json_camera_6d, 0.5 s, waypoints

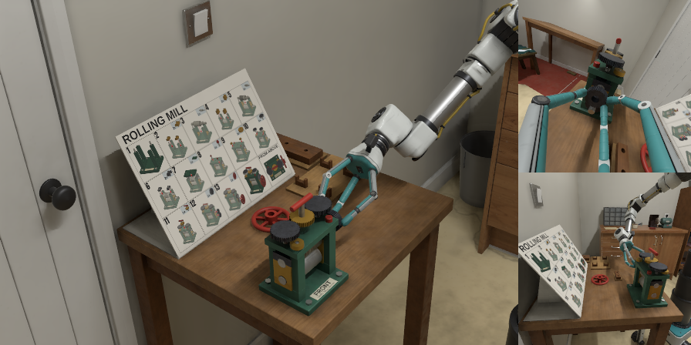R 144 93 1458, -54 70 -46, -75 -16 64, 29, tips 0 -45 201, 8 4 200, -8 3 200. Base. Camera 972, -6 -84 -54
{"arm": {"position": [0.144, 0.093, 1.458], "rotation": [-0.376, -0.697, -0.610, -0.750, -0.157, 0.642], "gripper": 0.029, "thumb": [0.000, -0.045, 0.201], "index": [0.008, 0.004, 0.200], "middle": [-0.008, 0.003, 0.200]}, "base": [0.000, 0.000, 0.000]}

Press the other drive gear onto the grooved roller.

{"arm": {"position": [0.140, 0.095, 1.454], "rotation": [-0.372, -0.701, -0.609, -0.756, -0.152, 0.636], "gripper": 0.014, "thumb": [0.000, -0.025, 0.198], "index": [0.005, -0.010, 0.196], "middle": [-0.005, -0.009, 0.196]}, "base": [0.000, 0.000, 0.000]}
